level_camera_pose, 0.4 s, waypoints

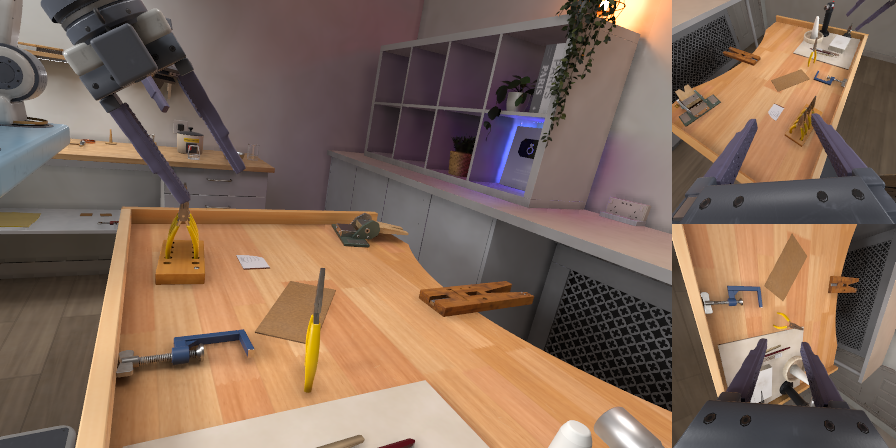R -117 75 378, 52 83 23, 78 -56 27, 49. L -314 34 836, 64 63 -45, -54 -5 -84, 80. Camera 321, 4 27 96, 99 -14 0
R471519345552583523578444527049 L421508459564563455446495416080

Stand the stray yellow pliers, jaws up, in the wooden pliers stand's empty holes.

R481528349549586514550459576049
